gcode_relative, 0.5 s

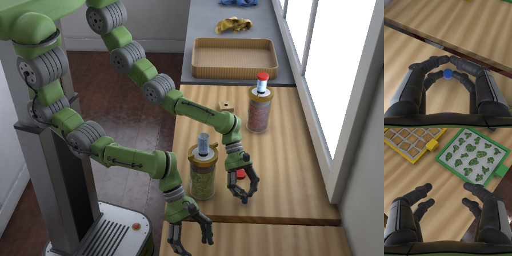R 641 -396 112, 52 -35 -78, -56 -83 0, 60, tips 18 -38 147, 18 38 147, -18 38 147, -18 -38 147. L 719 -88 47, 47 -55 -70, -76 -65 0, 0, tips 18 9 143, 18 -5 142, -18 -15 145, -18 15 145. Base. Camera 881 -1112 1111, -26 75 -61, 94 33 0

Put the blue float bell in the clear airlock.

T1 G91 G1 X0.0 Y0.0 Z0.0 A0.0 B0.0 C0.0 S60.8
T2 G91 G1 X0.0 Y-0.2 Z8.8 A0.0 B0.0 C0.0 S13.7
T2 M100 (thumb) 0.0 17.7 10.5
T2 M100 (index) 0.0 -27.7 15.5
T2 M100 (middle) 0.0 -26.2 15.2
T2 M100 (ring) 0.0 26.7 15.4
